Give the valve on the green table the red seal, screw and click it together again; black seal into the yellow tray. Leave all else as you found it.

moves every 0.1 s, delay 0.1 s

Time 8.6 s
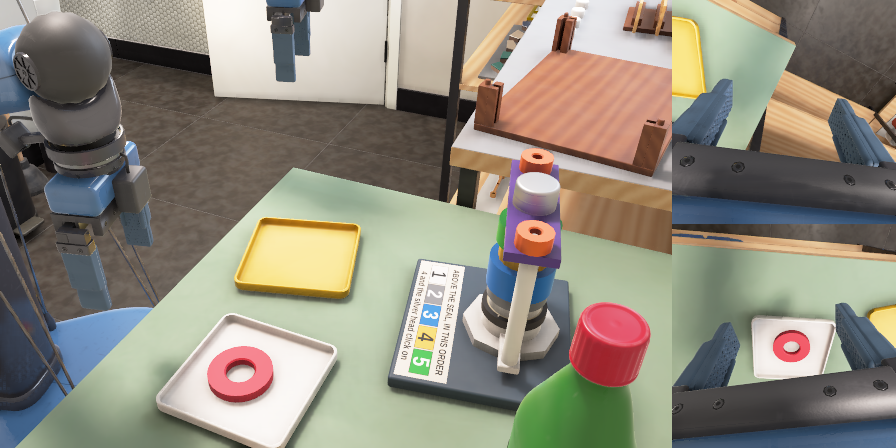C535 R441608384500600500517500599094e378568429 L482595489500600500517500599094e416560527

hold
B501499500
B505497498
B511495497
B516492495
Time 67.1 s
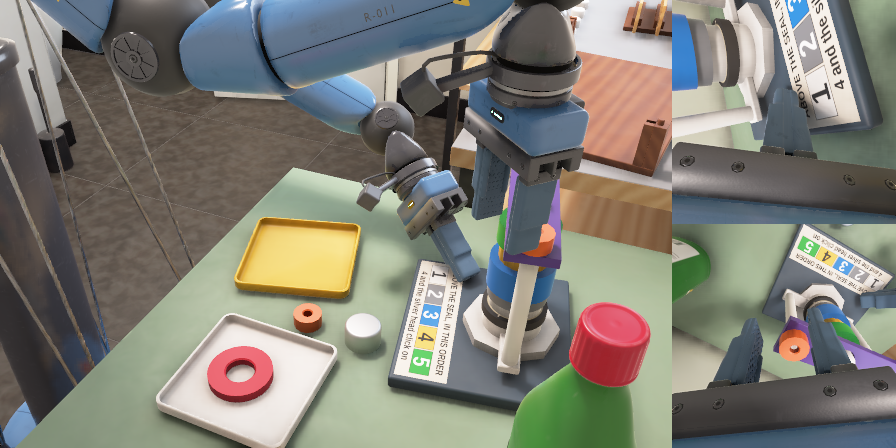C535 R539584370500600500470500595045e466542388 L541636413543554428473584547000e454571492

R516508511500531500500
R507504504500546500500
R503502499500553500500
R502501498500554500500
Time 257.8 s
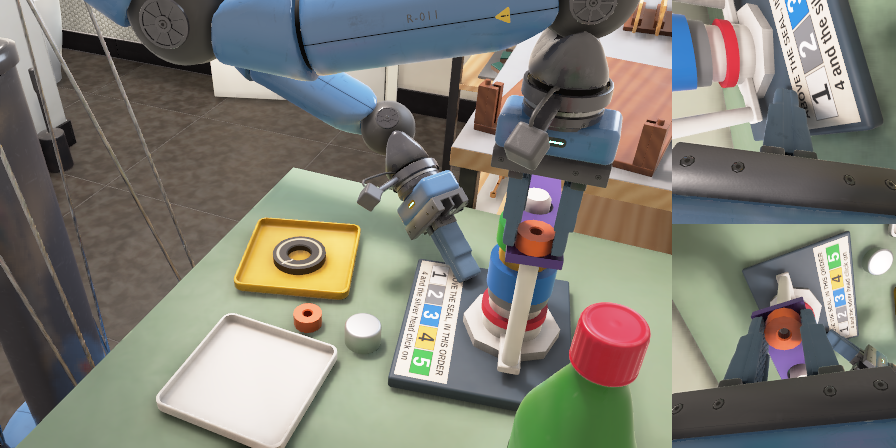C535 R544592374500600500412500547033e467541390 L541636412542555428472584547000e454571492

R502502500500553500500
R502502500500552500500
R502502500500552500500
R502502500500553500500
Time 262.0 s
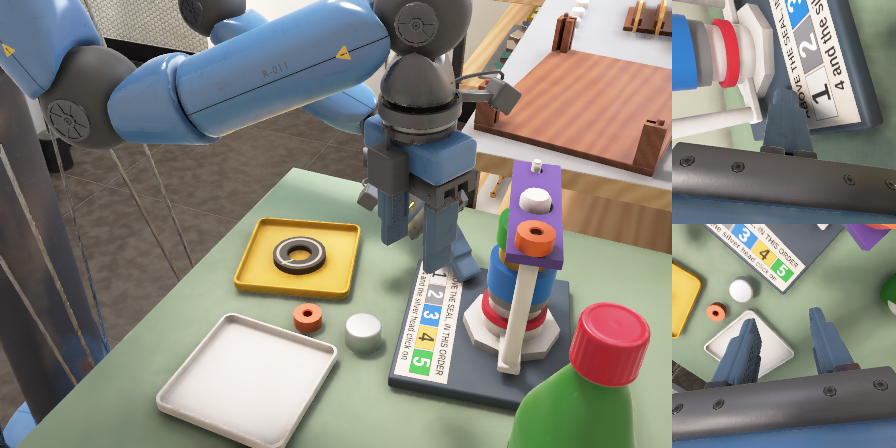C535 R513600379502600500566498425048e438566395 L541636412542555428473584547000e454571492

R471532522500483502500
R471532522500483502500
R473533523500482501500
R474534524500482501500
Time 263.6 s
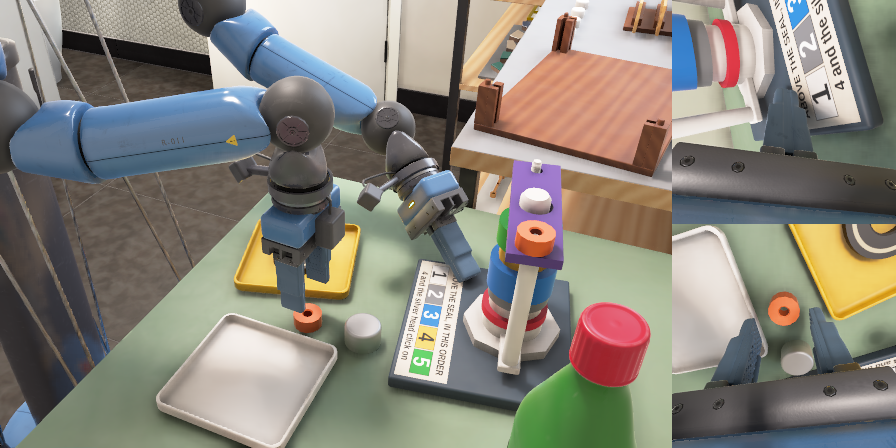C535 R488630399500600500527500596048e409576404 L541636412542555428473584547000e454571492

R502501499500445500500
R502500500501446500500
R502500500500450500500
R502501499500469500500
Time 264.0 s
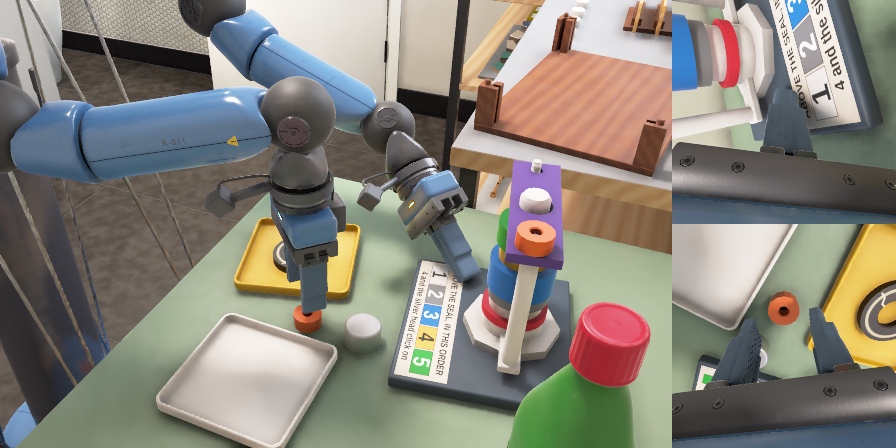C535 R489629399500600500449500586048e409576404 L541636412542555428472584547000e454571492

R501501499500489500500
hold
hold
R502514500
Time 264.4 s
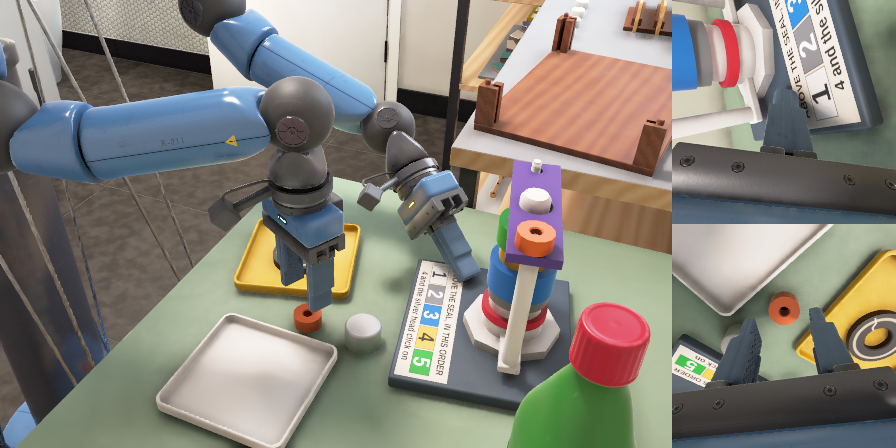C535 R489629399500600500441500580048e409576404 L541636412542555428472584547000e454571492

R502526500500501501500
R502528500
R502523500
R501513500
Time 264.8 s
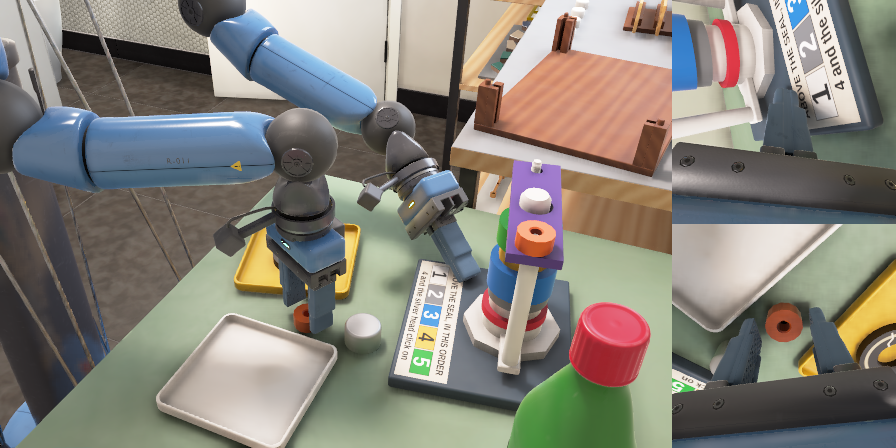C535 R489640399499600500441500581048e410576404 L541636412542555428472584547000e454571492

R501504499
hold
R502501500500500500482
R502501500
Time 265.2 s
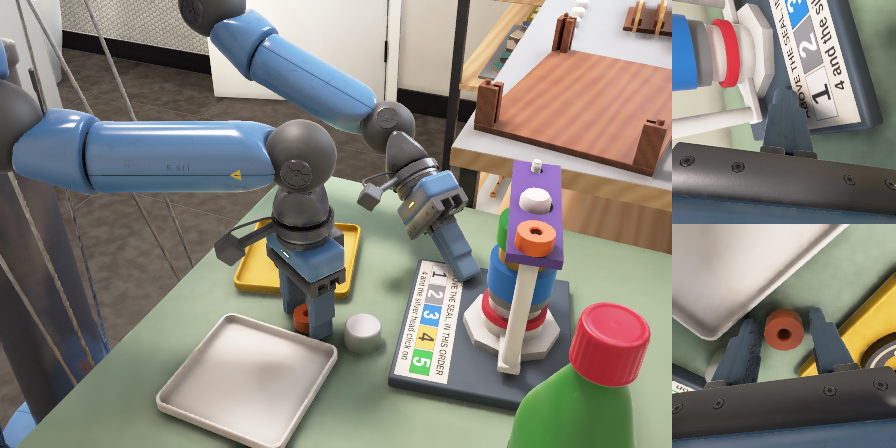C535 R489641399500600500441500581048e410576404 L541636412542555428472584547000e454571492

hold
hold
hold
hold
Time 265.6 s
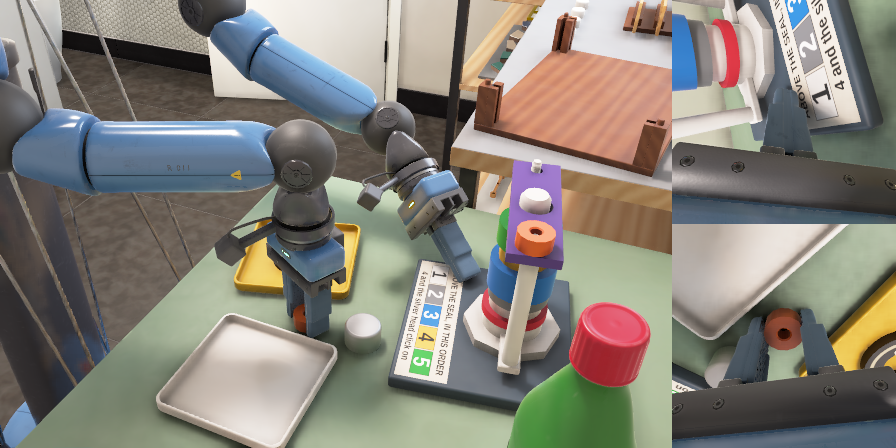C535 R489641399500600500441500581033e410576404 L541636412542555428472584547000e454571492

hold
R501501499500500500496
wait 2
R502501500
R502499500
R502490500
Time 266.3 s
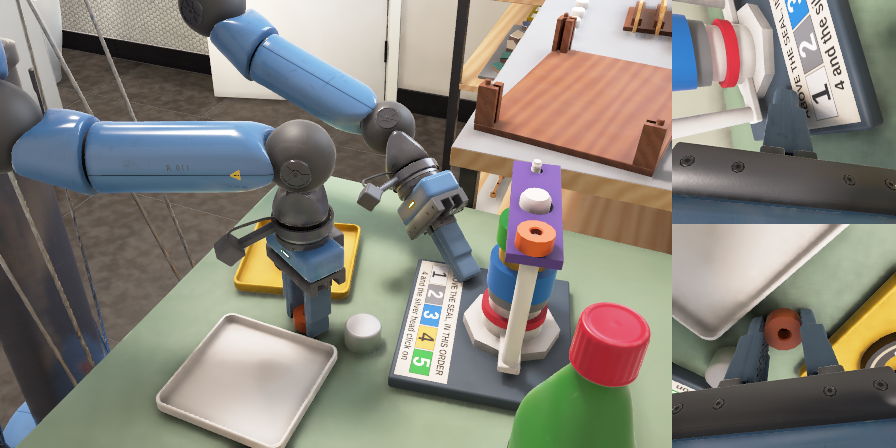C535 R489641399500600500441500581033e410576404 L541636412542555428472584547000e454571492

R503479501500498501500
R508467508500492501500
R516458515500486500500
R524456516501483500500
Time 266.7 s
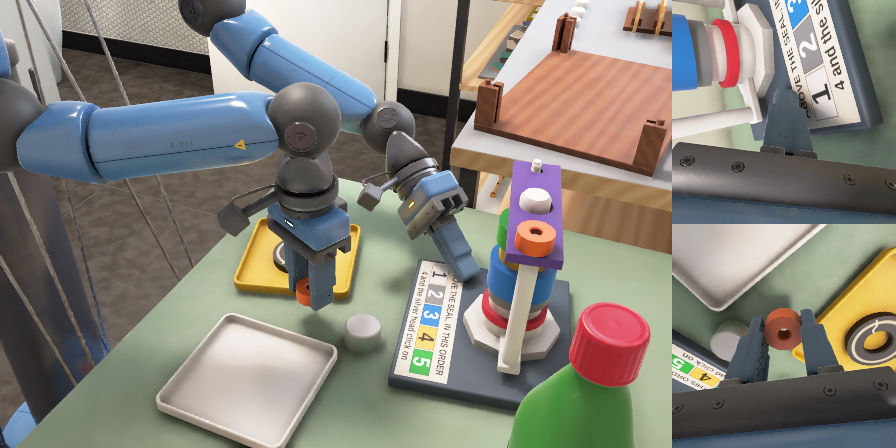C535 R491629401500600499435500576033e411575404 L541636412542555428473584547000e454571492

R530457514501482501500
R535459512500482501500
R539462510500483500500
R542464509500483498500
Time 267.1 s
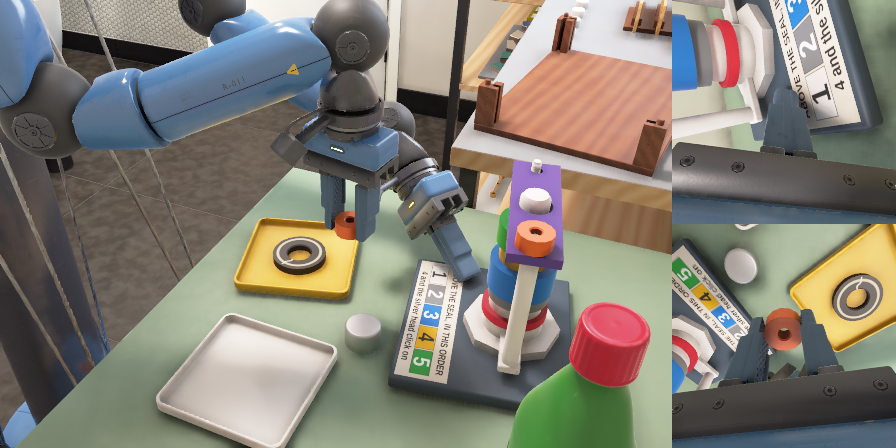C535 R504610408500600500417500555033e425572405 L541636412542555428472584547000e454571492

R543464508500482496500
R544466506500482496500
R546468505500483497500
R547470504500483500500
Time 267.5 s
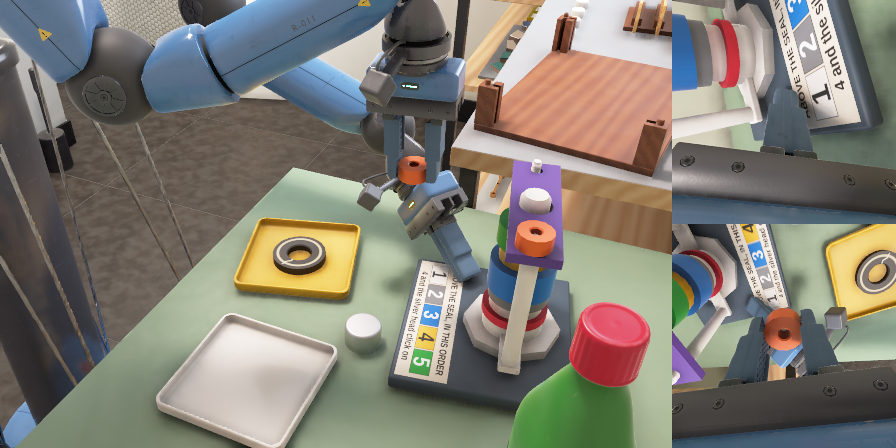C535 R523594411505600500405504530033e443564407 L541636412542555428473584547000e454571492

R547473503499483503500
R548479500499483503500
R548486497500484503500
R541502491500485501500
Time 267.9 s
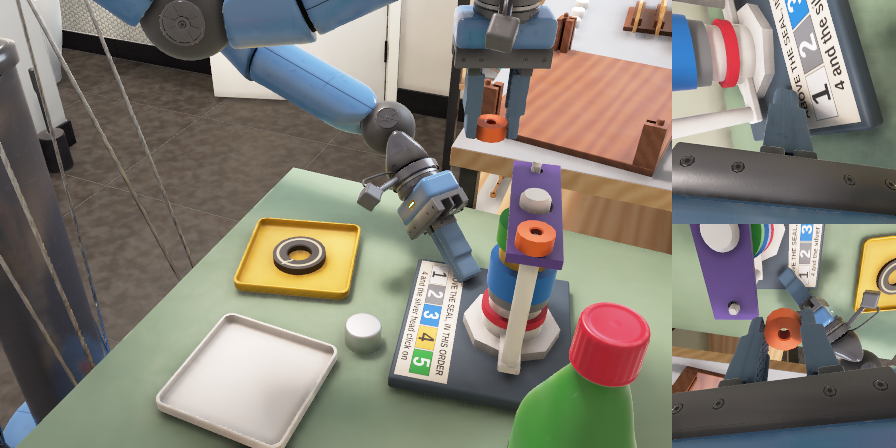C535 R543583412500600500400500504033e464547408 L541636412542555428472584547000e454571492

R532517487500483500500
R518517489500470499500
R507507495500455499500
R501504499500448500500
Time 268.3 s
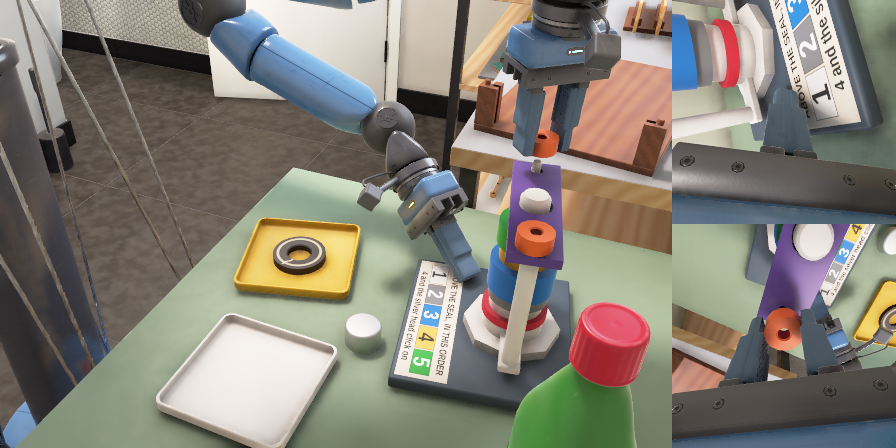C535 R554587409500600500406500465033e475532407 L541636412542555428472584547000e454571492

R501502500500446500500
R502502499501446500500
R502502499501448500500
R502501499500467500500
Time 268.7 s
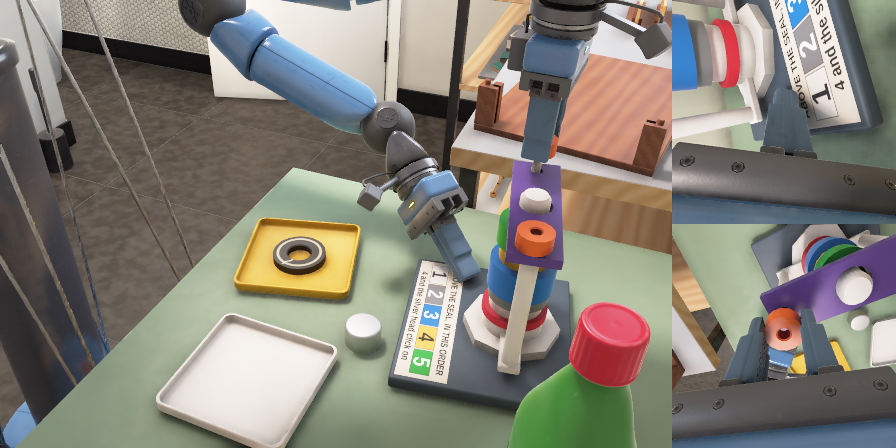C535 R554587409500600500462500407033e475532407 L541636412542555428472584547000e454571492

R502501499500488500500
R502501500
hold
R502502499
R502506499
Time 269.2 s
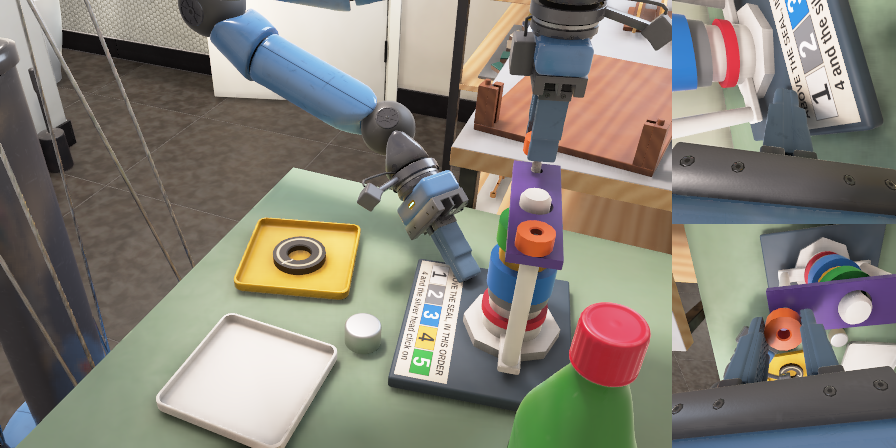C535 R554587409500600500482500402033e475532407 L541636412542555428472584547000e454571492

R502509499
R502509499
R502508499
R502507500
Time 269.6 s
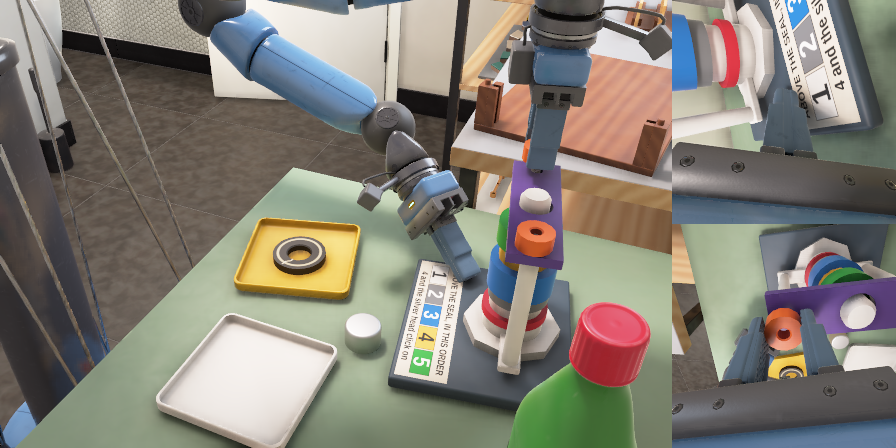C535 R554590409500600500481500402033e475532406 L541636412542555428472584547000e454571492

R502506500500503500500
R502504499500521500500
R502504499500542500500
R502504499500552500500
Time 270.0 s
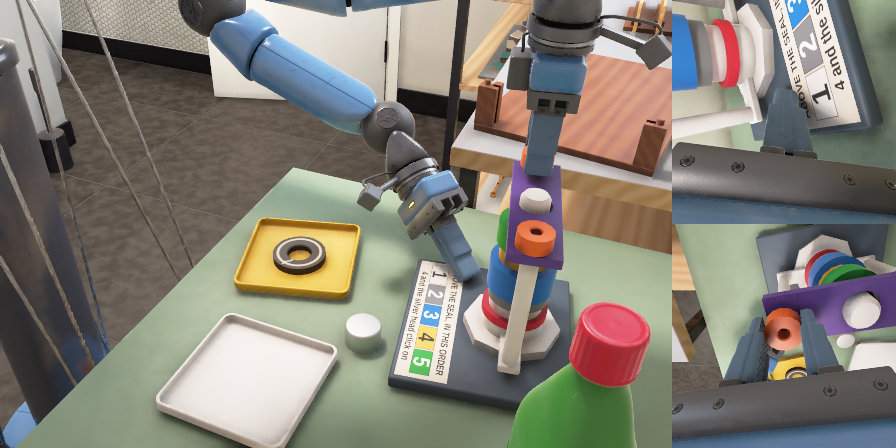C535 R554591409500600500468500405033e475532406 L541636412542555428473584547000e454571492

R502504499500555500500
R502503499500555500500
R502503499500555501500
R502503499500555501500
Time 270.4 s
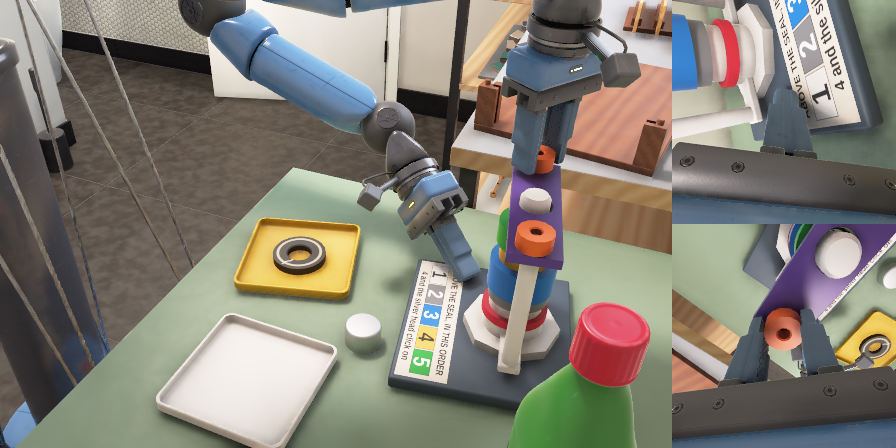C535 R554591409500600500409500458033e475533406 L541636412542555428472584547000e454571492

R502503499500555500500
R502503499500556501500
R502503499500556501500
R502503499500555500500
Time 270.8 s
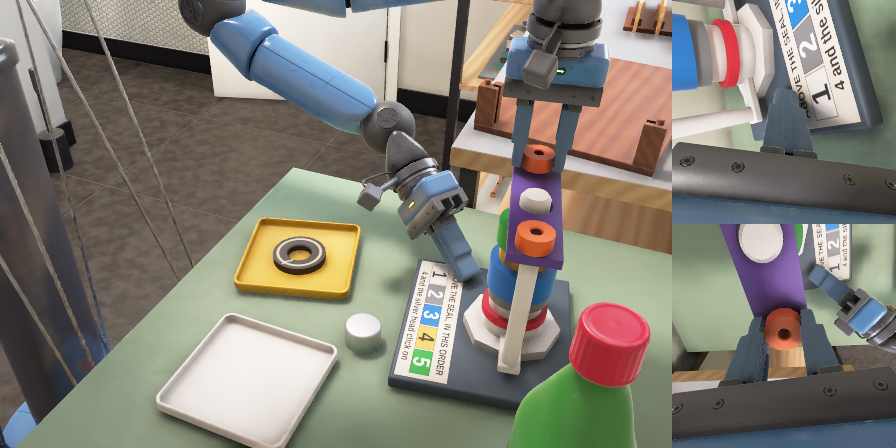C535 R554591409500600500413500549033e475532407 L541636412542555428473584547000e454571492

R502503499500555501500
R502503499500555501500
R502503499500555500500
R502502499500555501500
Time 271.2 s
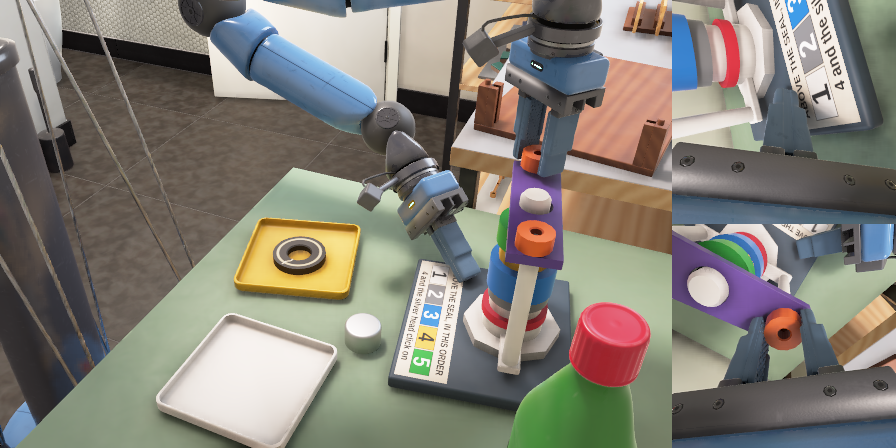C535 R554591409500600500468500595033e475532407 L541636412542555428473584547000e454571492

R502502499500555501500
R502502500500555500500
R502502500500555500500
R502502500500554500500
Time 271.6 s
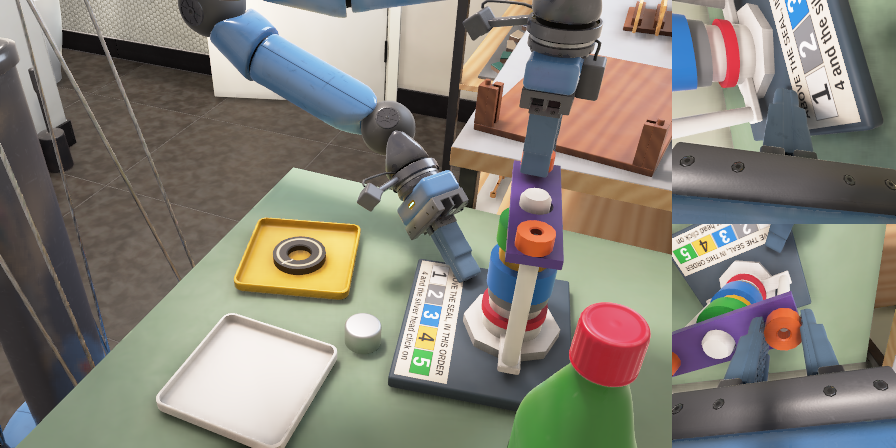C535 R554591409500600500558500581033e475533407 L541636412542555428472584547000e454571492

R502502499500554500500
R502502499500555501500
R502502500500555501500
R502502500500554500500
